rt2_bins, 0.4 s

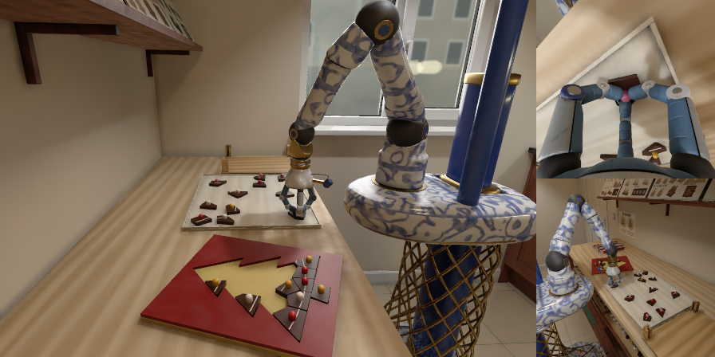R 373 14 20, 0 1 -100, 90 45 0, 10, tips 0 -13 132, 11 7 132, -11 6 132. Base. Camera 525 908 435, -6 -95 -32, -100 6 2

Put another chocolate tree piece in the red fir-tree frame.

0 129 132 148 128 128 117 255 128 128 128 128 128 128 128 128 128 128 128 128
